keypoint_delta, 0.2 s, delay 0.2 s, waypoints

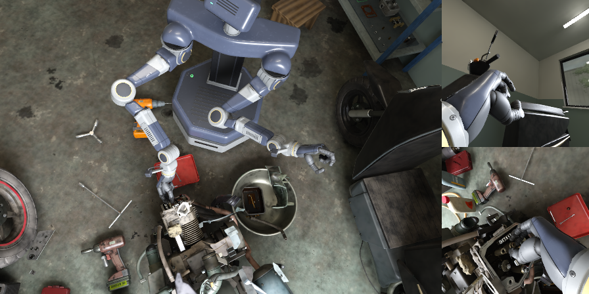R -81 1298 250, 39 44 -81, -57 81 16, 11, tips 13 32 124, 24 60 125, 6 57 124, -10 43 56, -22 42 51. L 511 964 315, 57 -4 -82, -40 86 -32, 12, tips 18 -28 106, 17 -66 108, 6 -43 74, -10 -40 66, -22 -39 60. Base. Camera 1641, 10 92 37, 99 -11 0

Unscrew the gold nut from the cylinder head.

R501500500502494498498502499t500500500i500502500m500501500r500500500l501499501 L499500499501506500504497502t500500500i500500500m500499499r500500500l500500500 B500500500
